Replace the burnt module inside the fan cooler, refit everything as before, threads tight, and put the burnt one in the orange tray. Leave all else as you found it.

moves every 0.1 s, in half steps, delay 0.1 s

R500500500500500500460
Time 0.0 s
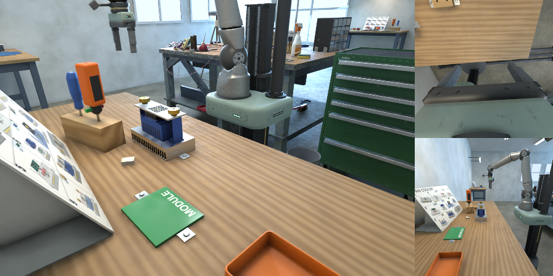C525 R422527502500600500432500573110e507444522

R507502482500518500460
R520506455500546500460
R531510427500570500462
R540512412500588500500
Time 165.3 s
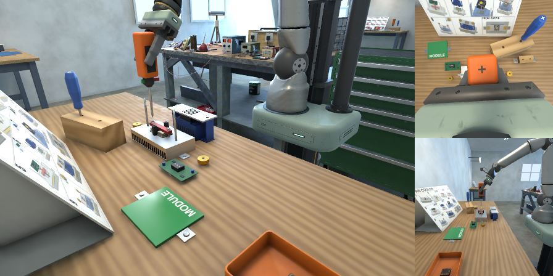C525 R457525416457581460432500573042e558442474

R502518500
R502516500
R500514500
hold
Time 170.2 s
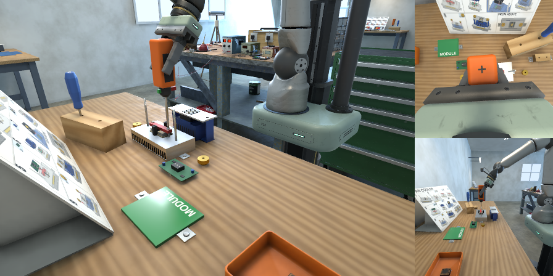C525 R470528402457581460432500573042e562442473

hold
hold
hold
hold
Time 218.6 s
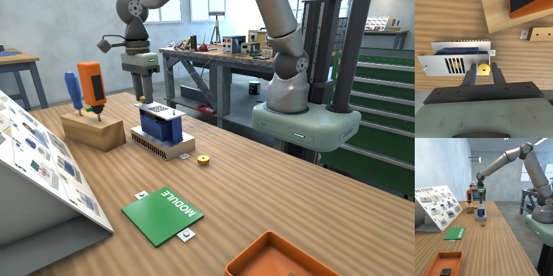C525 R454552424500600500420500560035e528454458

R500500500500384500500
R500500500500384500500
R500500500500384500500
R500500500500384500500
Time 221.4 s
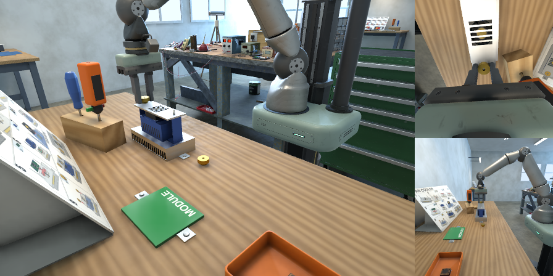C525 R454553424500600500420500440027e521456470

R500500498500616500500
R500500498500616500500
R500500498500618500500
R500500498500616500500
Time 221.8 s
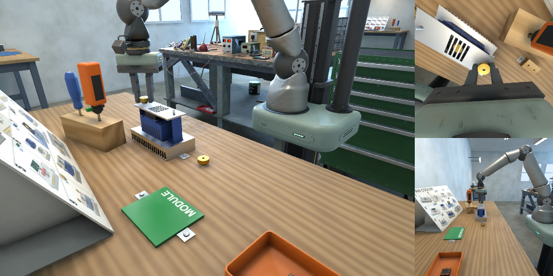C525 R454553424500600500403500525027e524455465

R500500498500616500500
R500500498500616500500
R500500498500616500500
R500500498500616500500e505500486
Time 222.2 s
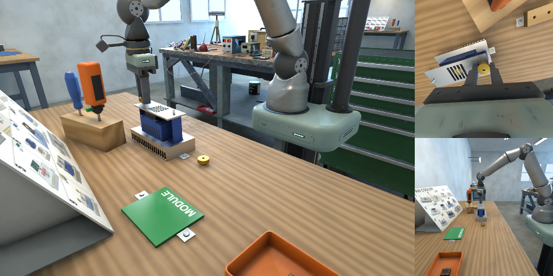C525 R454553424500600500459500591027e527454460

R500500498500616500500
R500500498500616500500
R500500498500616500500
R500500498500616500500
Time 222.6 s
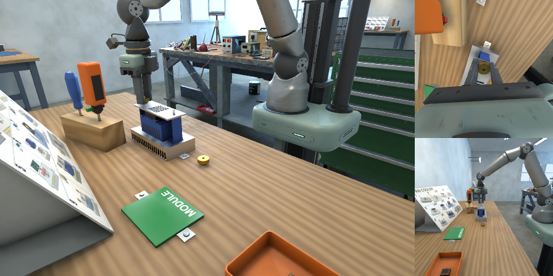C525 R454553424500600500546500589027e528454457

R500500498500616500500
R500500500500616500500
R500500500500616500500
R500500500500616500500
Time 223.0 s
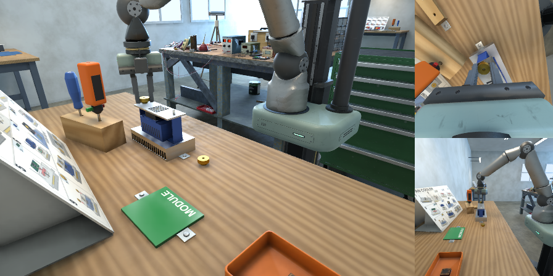C525 R454553424500600500598500520027e530454452

R500500500500616500500
R500500500500616500500
R500500500500614500500
R500500500500590500500
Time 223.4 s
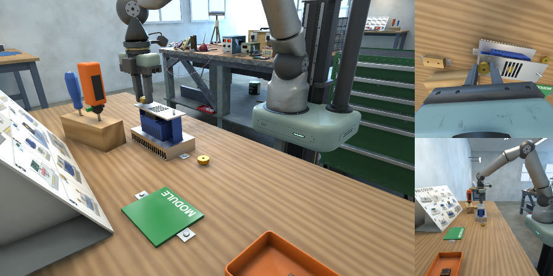C525 R454553424500600500577500436027e532455447

R500500500500562500500
R500500500500548500500
R500502500500544500500e507506480
R500502500500544500500e518518449
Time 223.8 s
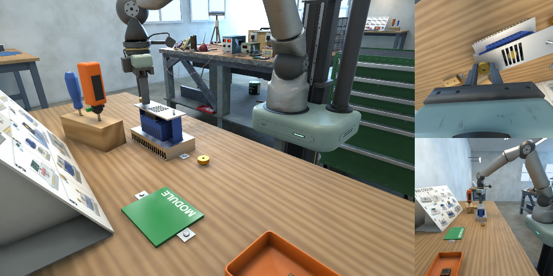C525 R454553424500600500538500408027e534456443

R500502500500530500500e518520449
hold
hold
R500500500500450500510
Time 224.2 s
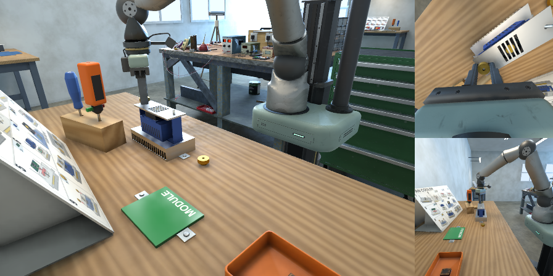C525 R454553424500600500521500402027e536459435

R500500500500400500508
R500500502500384500500
R500500500500384500500
R500500500498384500500
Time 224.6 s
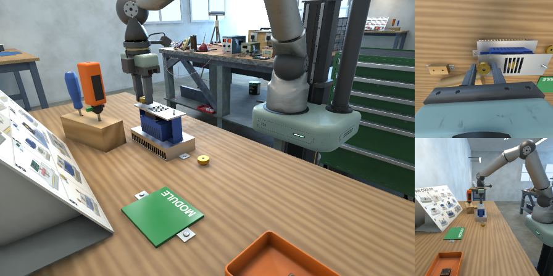C525 R454553424500600500580500440035e535457440

R500500500498384500500
R500500500500384500500
R500498500500384500500
R500500500500384500500
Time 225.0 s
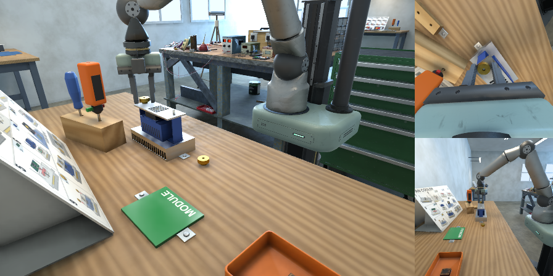C525 R454553424500600500597500525035e533456446

R500500500500384500500
R500500500500384500500
R500498500498384500500
R500500500498384500500
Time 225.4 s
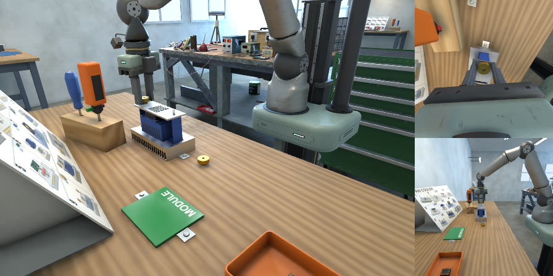C525 R454553424500600500541500591035e531455451

R500500500500384500500
R500500500500382500500
R500500500500384500500
R500500500500384500500
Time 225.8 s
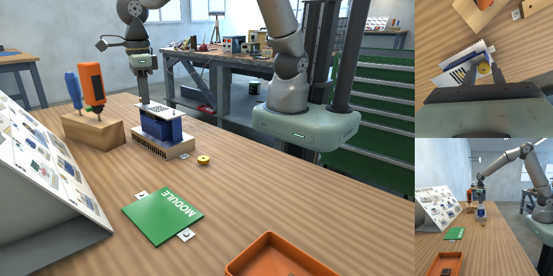C525 R454553424500600499454501589035e529454456

R500500500500384500500
R500500500500384500500
R500500500500384500500
R500500500500384500500
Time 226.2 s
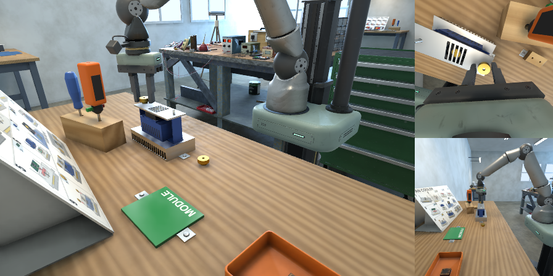C525 R454553424500600500402500520035e527454460

R500500500500384500500
R500500500500384500500
R500502500498384500500
R500500500498384500500
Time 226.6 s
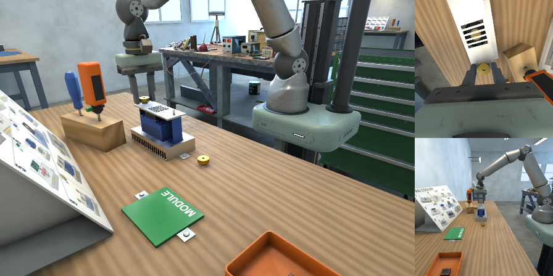C525 R454553424500600500423501436035e524455464

R500500500500384500500
R500500500500384500500
R500500500500388500500
R500500500500414500500
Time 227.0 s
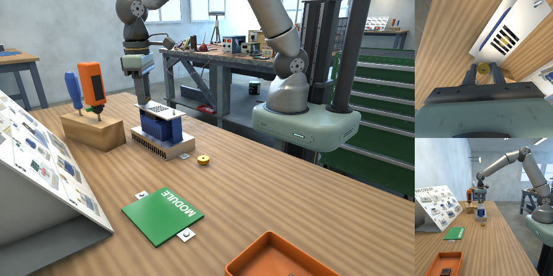C525 R454553424500600500512500401035e521456470

R500500500500442500500
R500500500498454500500
R500500500498454500500e487506527
R500502500500456500500e468518553
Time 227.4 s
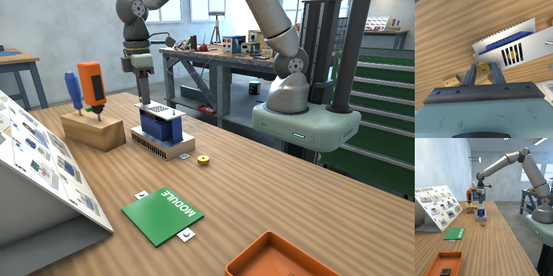C525 R454553424500600500547500412035e520456472

R500500502500474500500e472518547
R500498502500492500500
hold
hold
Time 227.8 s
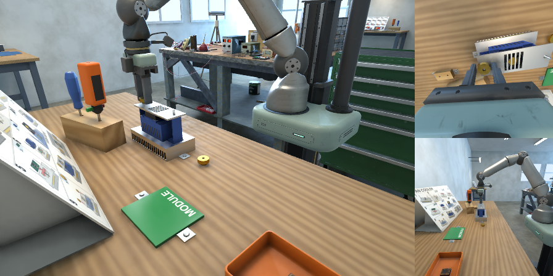C525 R454553424500600500561500421035e516459480

R498500500500502500465
hold
hold
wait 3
R500502500500546500500
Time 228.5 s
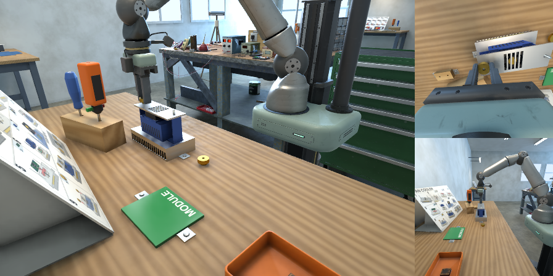C525 R454553424500600500561500421025e516459480

R500502500500592500500
R500502500500608500500
R500502500500608500500
R500502500500608500500
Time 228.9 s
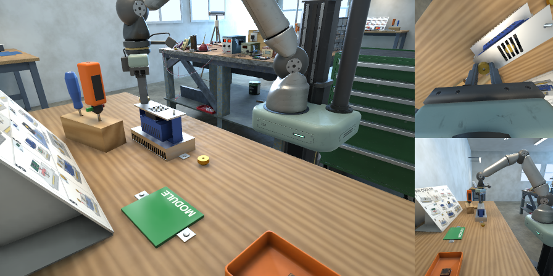C525 R454553424500600500509500400025e518457476

R500502500500608500500
R500502500500608500500
R500502500500610500500
R500502500500610500500
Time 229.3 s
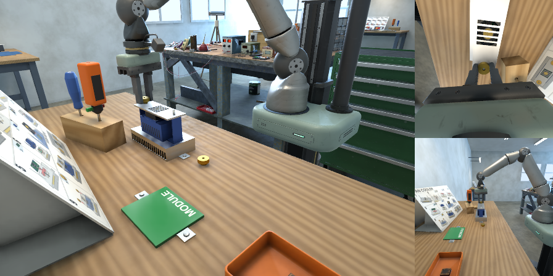C525 R454553424500600500433500426025e521456471

R500502500500608500500
R500502500500608500500
R500502500500608500500
R500502500500608500500
